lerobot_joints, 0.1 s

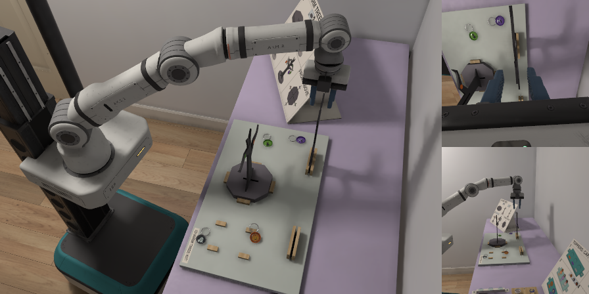R joints -27 53 33 0 94 106, 689 323 1064, -1 0 -100, 98 19 -1, 36. Torso joints 442. Base. Camera 881 -516 1915, -33 53 -78, 88 47 -6
{"j1.pos": -27.2, "j2.pos": 52.8, "j3.pos": 33.2, "j4.pos": 0.1, "j5.pos": 94.3, "j6.pos": 106.4, "grip.pos": 32, "t1.pos": 441.7, "forward.pos": 0.0, "left.pos": 0.0, "turn_left.pos": 0.0}

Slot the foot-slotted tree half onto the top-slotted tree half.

{"j1.pos": -27.5, "j2.pos": 53.0, "j3.pos": 34.7, "j4.pos": 0.1, "j5.pos": 92.3, "j6.pos": 106.6, "grip.pos": 32, "t1.pos": 441.9, "forward.pos": 0.1, "left.pos": 0.0, "turn_left.pos": 0.0}
